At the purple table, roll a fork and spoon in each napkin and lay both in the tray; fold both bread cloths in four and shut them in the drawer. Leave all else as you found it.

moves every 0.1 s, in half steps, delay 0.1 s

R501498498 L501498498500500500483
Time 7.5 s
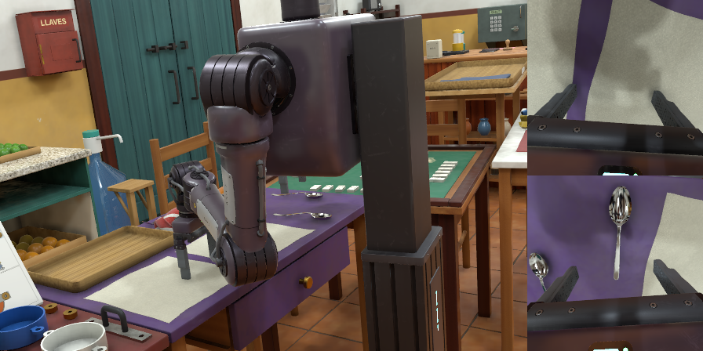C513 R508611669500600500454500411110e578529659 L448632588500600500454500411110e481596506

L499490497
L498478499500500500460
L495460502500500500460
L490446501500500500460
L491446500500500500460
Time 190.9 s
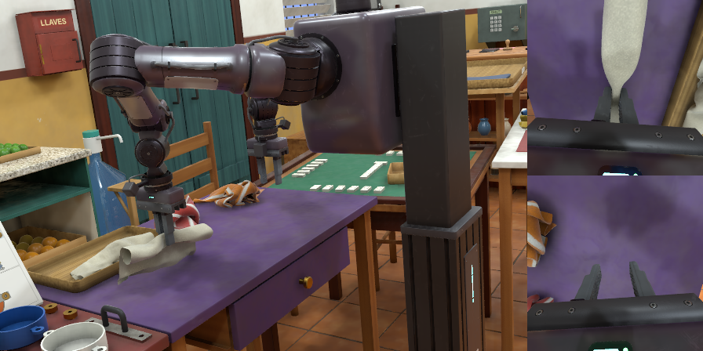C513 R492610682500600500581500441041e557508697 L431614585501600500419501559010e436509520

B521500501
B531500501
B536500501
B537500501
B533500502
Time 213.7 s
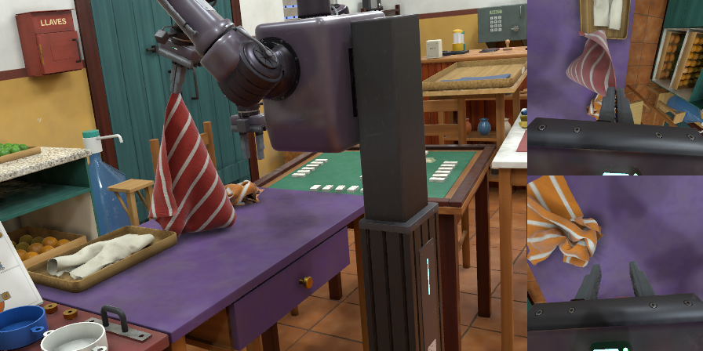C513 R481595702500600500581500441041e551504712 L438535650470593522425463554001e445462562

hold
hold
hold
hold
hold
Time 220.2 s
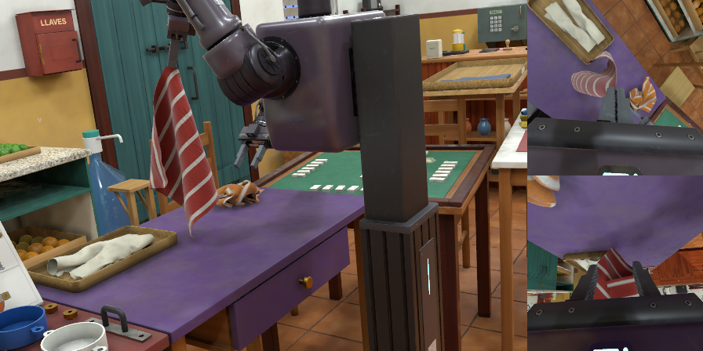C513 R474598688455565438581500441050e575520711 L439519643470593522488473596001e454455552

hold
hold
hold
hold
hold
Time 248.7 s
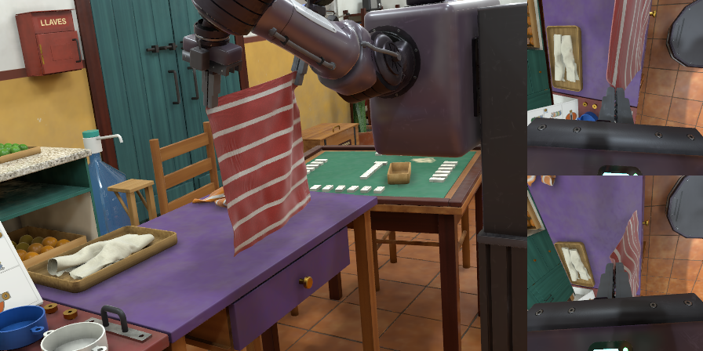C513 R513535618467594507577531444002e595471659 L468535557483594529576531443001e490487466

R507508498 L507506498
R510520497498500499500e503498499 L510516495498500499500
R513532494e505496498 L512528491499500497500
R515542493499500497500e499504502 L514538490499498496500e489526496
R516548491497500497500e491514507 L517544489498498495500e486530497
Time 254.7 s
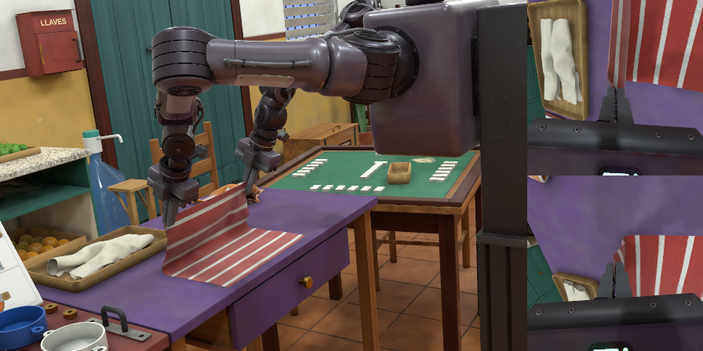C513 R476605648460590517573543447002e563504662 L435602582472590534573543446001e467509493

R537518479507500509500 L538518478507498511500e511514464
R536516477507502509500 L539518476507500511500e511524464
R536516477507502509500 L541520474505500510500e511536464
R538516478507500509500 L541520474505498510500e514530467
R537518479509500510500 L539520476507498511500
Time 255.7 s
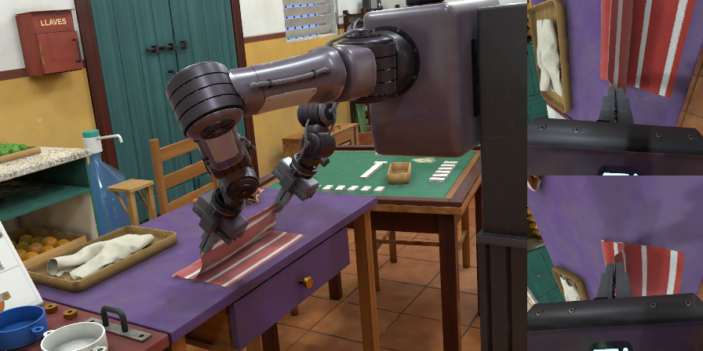C513 R495617636445578530563562453002e566514667 L455615569455578543564562454001e476522472

R530530483506500506500 L532532482504500508500
R530530483506500506500e500538500 L530534481504498508500
R527530484e508542503 L528536480502498505500e499520504
R526530488 L526534486e487506519
R520524490 L520528490e478494532
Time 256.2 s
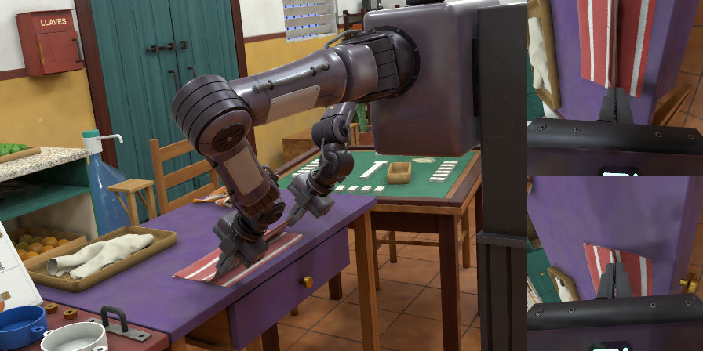C513 R502626631442574534560567456002e566525667 L463625564451575545561566456001e477527470

R513516492 L511516493e481492529
R508508496 L508508495
R504500499
hold
hold
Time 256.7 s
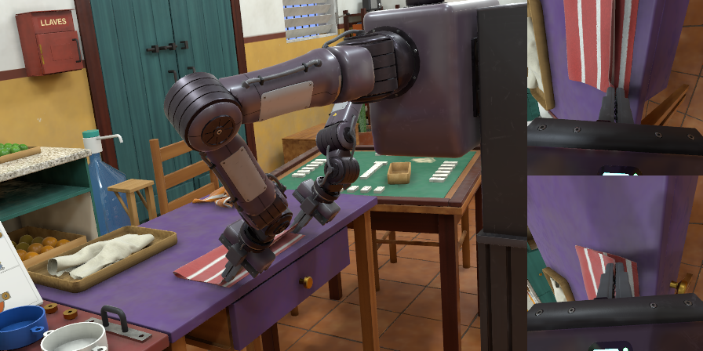C513 R504629630442574534560567456002e565527666 L465629563450574545560567456001e474527474

R502498501502500501514 L502498501499500502514
hold
R502496501 L501498498500500500500
L503496499
hold
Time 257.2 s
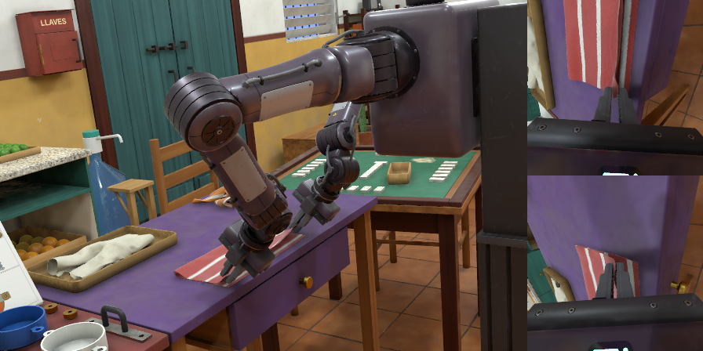C513 R504628630442574534560567456011e565527666 L465629562450574545560567456015e474527474

hold
hold
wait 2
R508496495 L508496496501496498500
R517494489497500501500 L511492493502490494500e509508488
R527490484 L519488490503482491500e513510481
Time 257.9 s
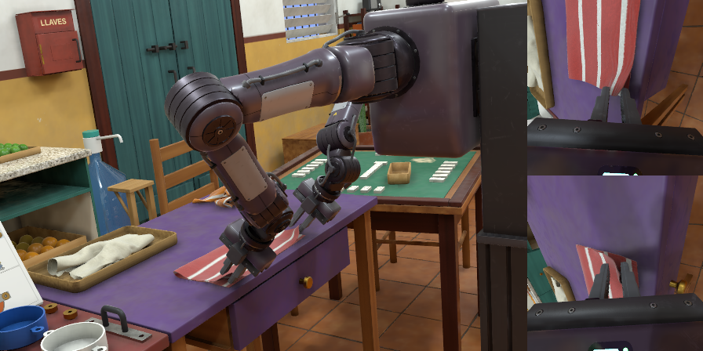C513 R505628629442574534560567456016e565527666 L466628562450575544562566458015e475526474

R532486482 L524486485502476488500e513508481
R533482484496498499500 L522480491501474485500e510506484
R530476494493498495503 L518476496502476484504e507504492
R525470507488496493500 L513470505502480482500
R520466516486494493505e563458531 L509466510500482481506
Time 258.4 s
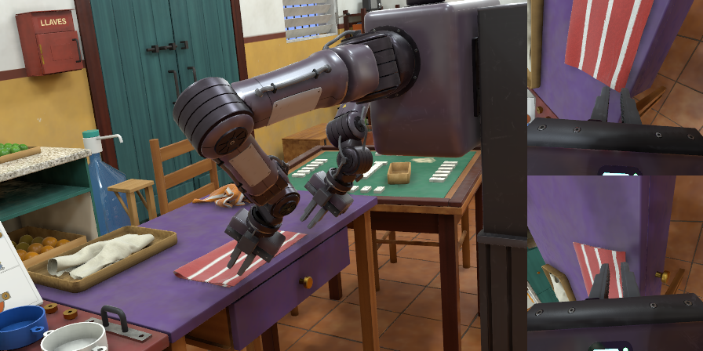C513 R513623626443577530562564454016e570527669 L471623560452581535578557474015e478528469

R519464518486494493500e577472534 L507466511499482480500
R519466518486494493500e582482527 L507468509500484483500
R514474514489496494500e560490517 L506476506498488487500
R510482508493498495500e533490508 L505482504499492491500
R506490502496498499500 L502492501499496496500
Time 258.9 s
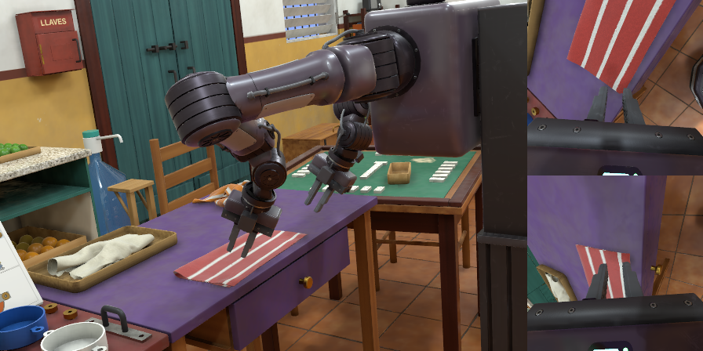C513 R517615630447583517568554450021e588519676 L472615563461587528589544486021e474526475

L502498501501498498500
L503500499
hold
R502500501 L502498501
R502498505498500499500 L505498510499496497500
R505496515496500499503e530504506 L507498522500490494503
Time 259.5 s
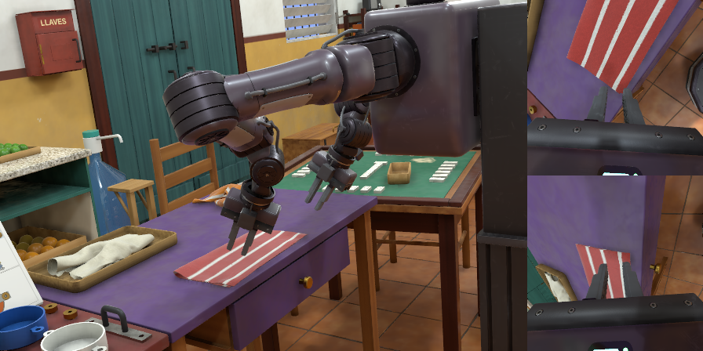C513 R517614630447584516569553450021e591518677 L472614563462588528590543488021e473525476

R506496525493498495500e543506509 L510496538501484492500
R509496533491498495500e549498507 L514496550500478487500
R510494538489498496500e557500508 L516496557501476485500
R510494538489498496500e561510503 L515496559501474485500
R510494538489496494500 L518494557501472485500
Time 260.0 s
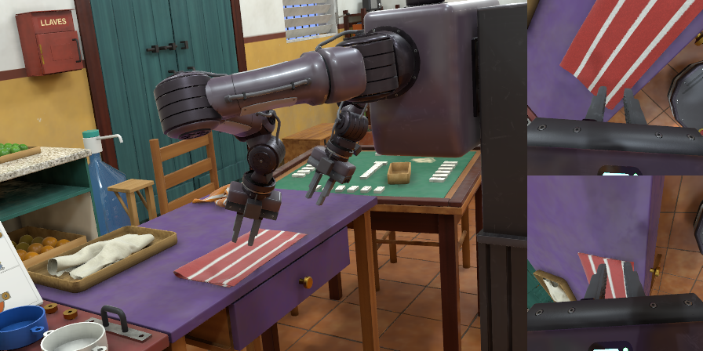C513 R519613639451587508571546447024e603519678 L475614576467592522594533505024e466526495

R510494538489496494503 L517494559501472485500e491486590
R506494536489498494500 L515496559501474485500e494466587
R506494536489498494500 L515496559501474485504e499468580
R508494537489498494500e511496500 L516496557501474485500e506474572
R510494538489498494500 L516494557501474485505e510484567
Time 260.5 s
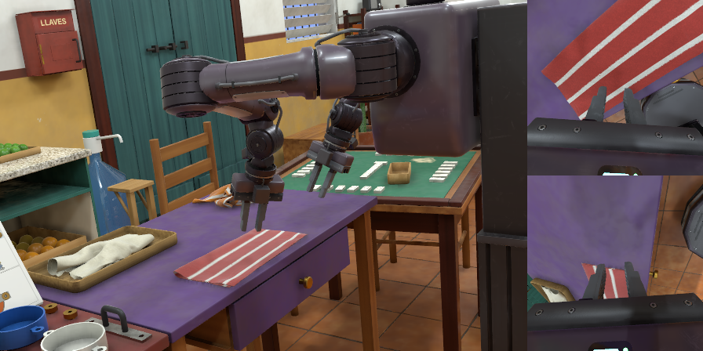C513 R521612651456590497575535444027e616518677 L480613594477596513593518532024e465520523

R509492535489498496500 L513494558501474485500e511500559
R509492535489498494503e501492498 L515496559501474485500e512508555
R507496534489498494500 L518502557501474485500e516504561
R503498533489498494500 L519506558500474489500e524494568
R499496532489498494500 L521510559496472492500e529502574
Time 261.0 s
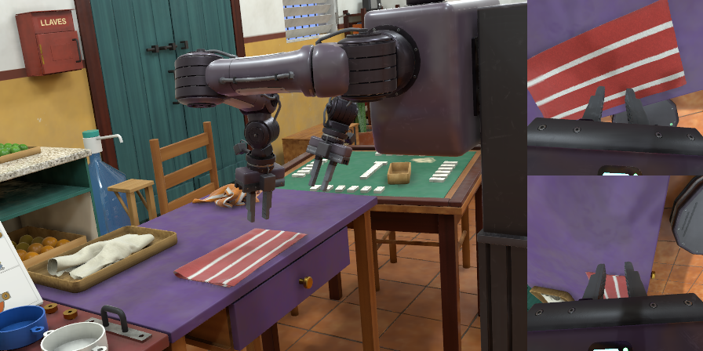C513 R523611660461591487578525443027e619517677 L483613609486599509584507553029e468520536

R499500527489498494500 L523518559495472492500e537516579
R499502525489500494500 L524522558495472492500e542518577
R499502525489500494500 L522522557494472494500e552508580
R497500526489498494500 L524522558492472493500e565500585
R497500526491498495500 L522520557494474494500e568510578
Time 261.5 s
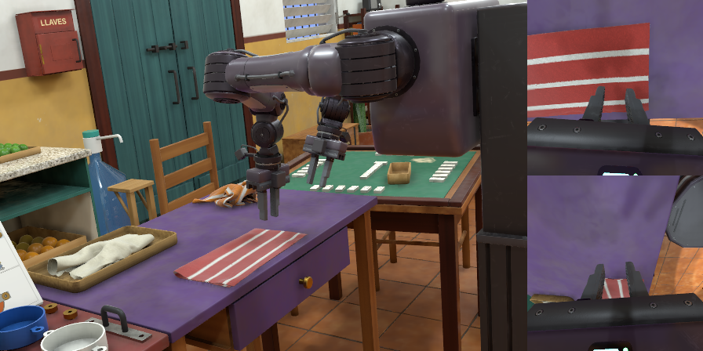C513 R522611669467591475580513442030e614517677 L491619628493600498565506576029e483522562

R498500523493500495500 L519526547495478496500e566526560
R500500517493500495500 L514536531497482497500
R502500511 L507536515
R502496507 L503528503
L501516496
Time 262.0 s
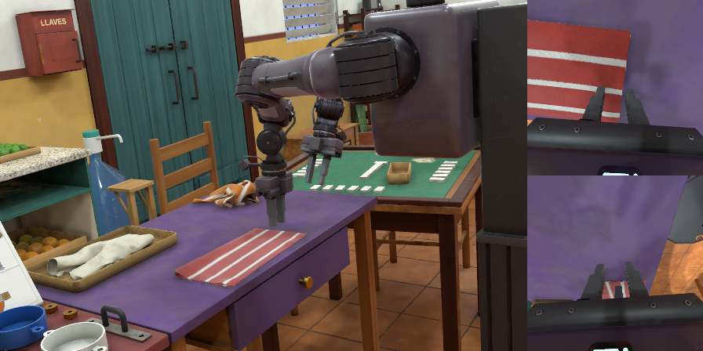C513 R522612675469590470581508441030e611517678 L494628637496600494555507583029e495529572

R501498498 L501504496500500500500
hold
hold
hold
hold
R499498496 L498498493
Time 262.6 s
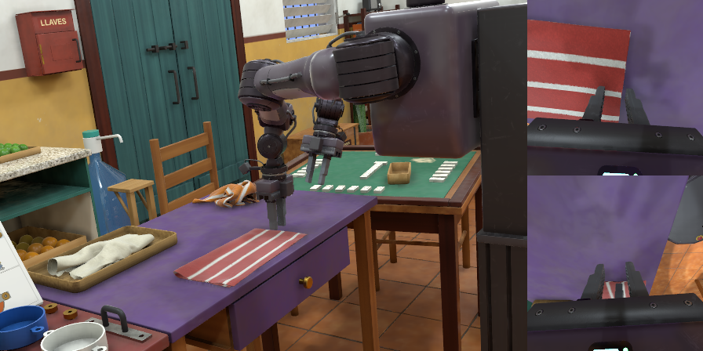C513 R522612675469590471581508441030e611517678 L494629637496600494555507583029e495529573

R498496493 L499498491
hold
hold
hold
L501504496
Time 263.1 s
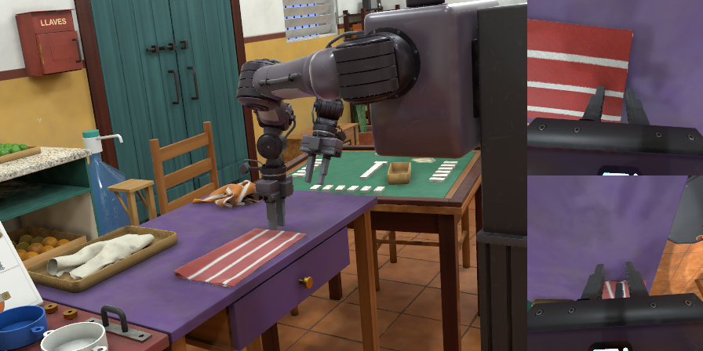C513 R522612674469591471581508441030e611517678 L494629636496600494555507583029e495529572

L501510498
L503512499
L503510497502498501500
L501506496
hold
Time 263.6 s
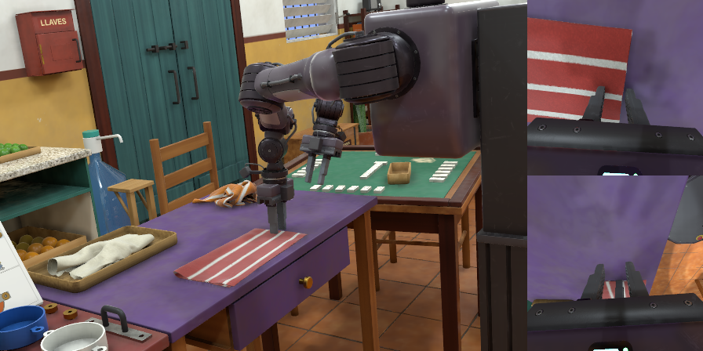C513 R522612674469590471581508441030e611517678 L494631637496600495554507584029e496531573

hold
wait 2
L501502496
L499504496
L499504496
L499504496
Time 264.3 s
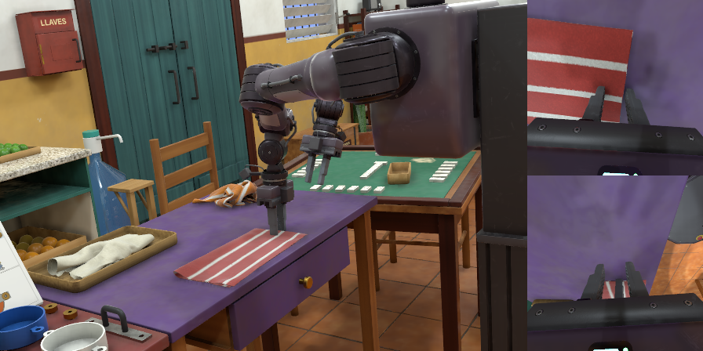C513 R522612674469591471581508441030e611517678 L494633637496600495554507584029e496532573

L502504494
L502506494500500500497
hold
L502504494500500500492
L500504494
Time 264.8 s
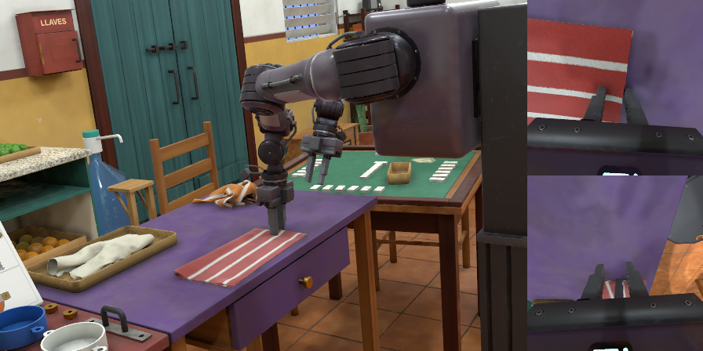C513 R522612674469590471581508441030e611517678 L494633637496600495554506584022e496532573

L499504496500500500497
hold
L500504494500500500494
hold
hold
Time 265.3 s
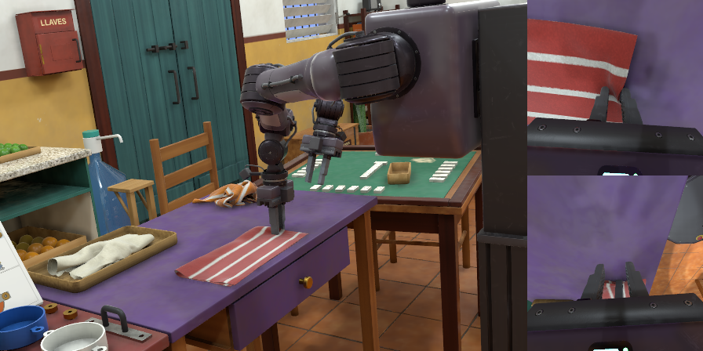C513 R522612674469590471581508441030e611517678 L494632637496600495554506584017e496532573

hold
L500504494500500500491
L500504494500500500491
L500506494498500499494
L500506494498500499494
L503506492
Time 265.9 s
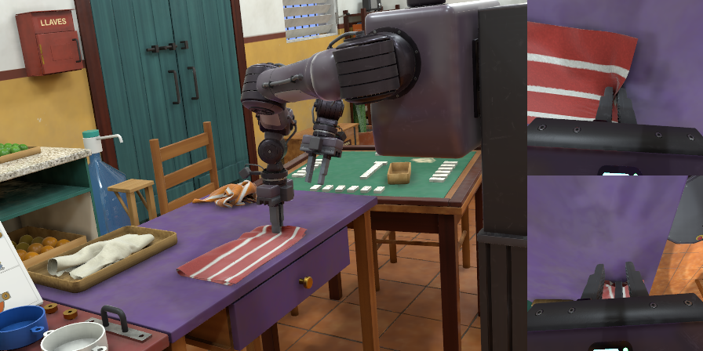C513 R522612674469591471581508441030e611517678 L494632637496600494554507584007e496531573

hold
hold
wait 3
L501500492503500499500
L498492489503500497500
L497482486503500497490
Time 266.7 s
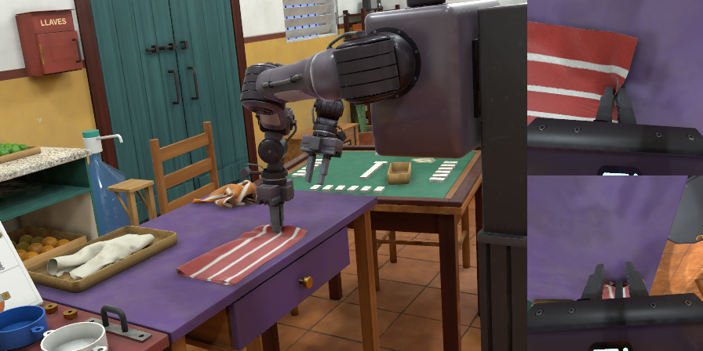C513 R522612674469590471581508441030e611517678 L494632637496600495554506584006e496531572

L497472484506500496500
L495464483506500496500
L493462485506500496500
L495464485506500496500
L496466488506500496500
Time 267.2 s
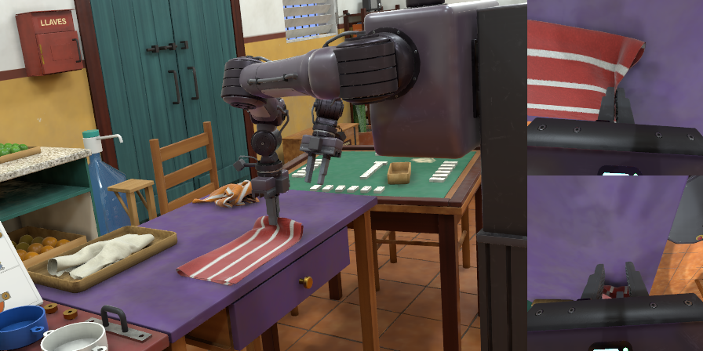C513 R522611674469591471581508441030e611517678 L492623633500600500555500584002e485525564

L498474489503500497500
L499482491503500497500
L500490494
hold
hold
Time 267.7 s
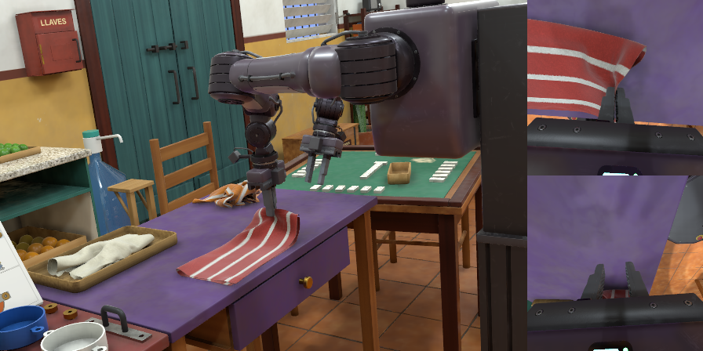C513 R522612674469590471581508441030e611517678 L491618632503600503555496584002e481523560

hold
hold
L501500498
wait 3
L497492490503500499500
L493484485505500498500
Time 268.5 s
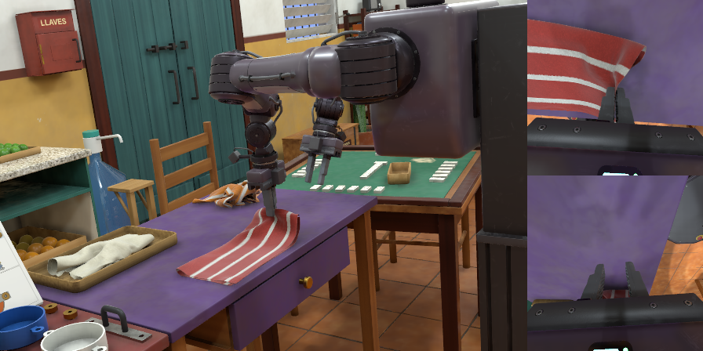C513 R522612674469591471581508441030e611517678 L491618632503600503555496584002e482523560

L488474479508500496500
L486468474508500495500
L483462470511498493500
L482460468512498491500
L481464465512500491500e472484441
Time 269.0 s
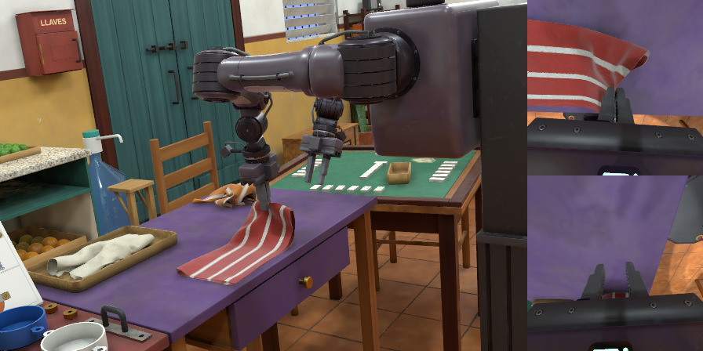C513 R522612674469590471581508441030e611517678 L488611627506599511554488583002e474520549

L479468465513500494500
L478474462513500492500
L477482458512500491500
L475484457513500492500
L475486457514500490500
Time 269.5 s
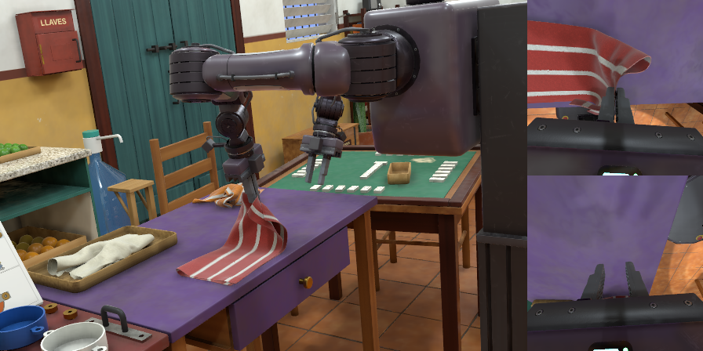C513 R522612674469591471581508441030e611516678 L481603617514597522552474581002e466517530

L475486457514500490500
L473488456513500492500
L475494457513502492500
L475502457513502492500
L476508455512500491500
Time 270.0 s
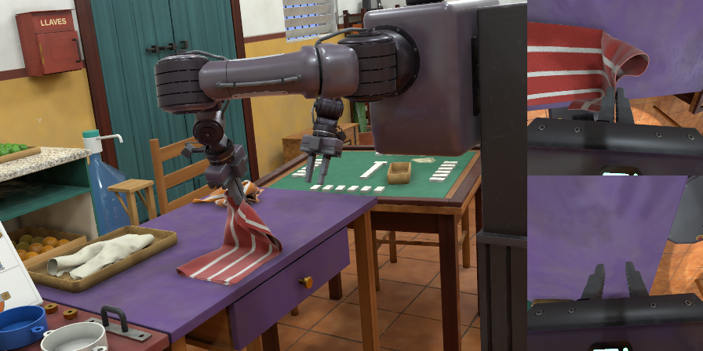C513 R522612674469590471581508441030e611516678 L474600606522591534550459577002e464519509

L475512457512500491500
L475514457513500492500
L475514457513500492500
L476516460513500492500
L478520462512500491500
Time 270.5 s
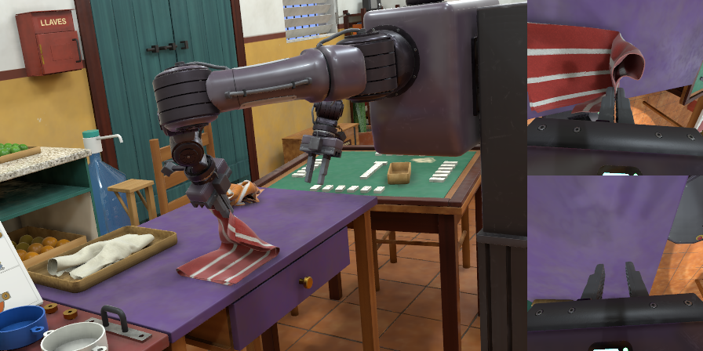C513 R522612674469591471581508441030e611516678 L466604594529584545546446571002e466523493

L478526462509500493500
L479530463508500495500
L481532463510498495500
L481532465510498495500
L482534468508500496500
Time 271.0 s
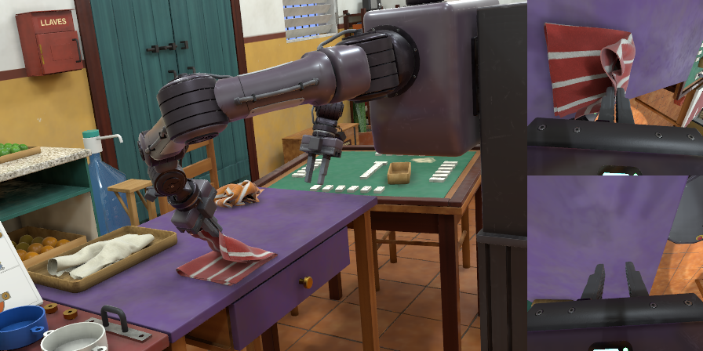C513 R522612674469591471581508441030e611516678 L459613583535577554541436565002e470528483

L484536469e496506505
L486538474503500499500
L489536477
L492530480
L494520487
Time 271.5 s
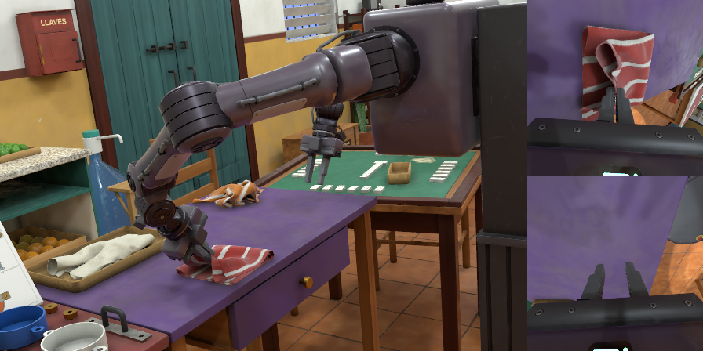C513 R522612674469591471581508441030e611516678 L455623576536574556540433563002e470530483

L498510493
hold
hold
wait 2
L502496501
hold
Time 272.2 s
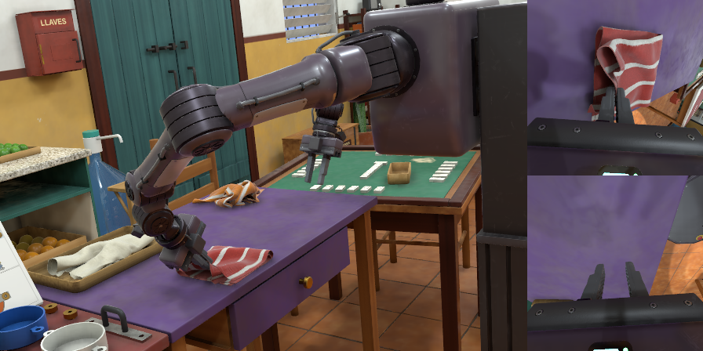C513 R522612674469591471581508441030e611516678 L454625575536574556540433563002e470531484

L502498501
hold
hold
L501502496
L502508494
L502510494
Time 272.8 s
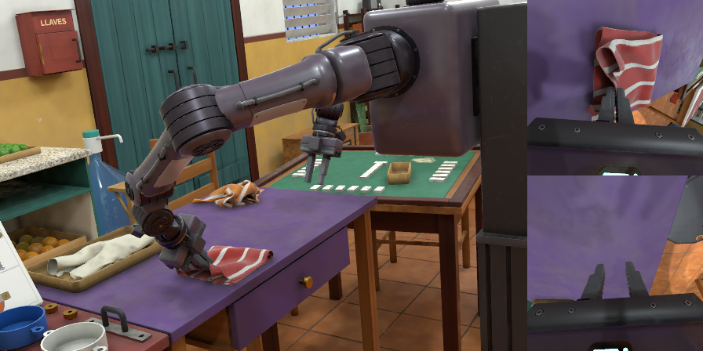C513 R522612674469591471581508441030e611516678 L454625575536574556540433563002e470531484

L501508496500502500500
hold
L501500498
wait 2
L501498498500500500513
L501496498
